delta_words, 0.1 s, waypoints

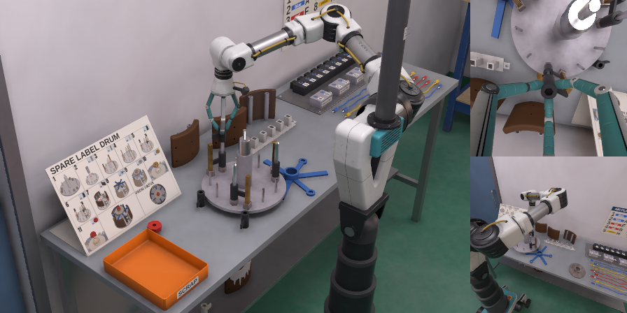R -36 1249 2017, -3 100 0, -84 -2 -54, 19, tips 0 -16 198, 14 8 199, -13 8 199. Base. Camera 1463, 0 56 83, 100 -1 0

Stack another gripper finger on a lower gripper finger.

R down 26 tipright 2 close 15t500514495i482489492m519489492 B500501500
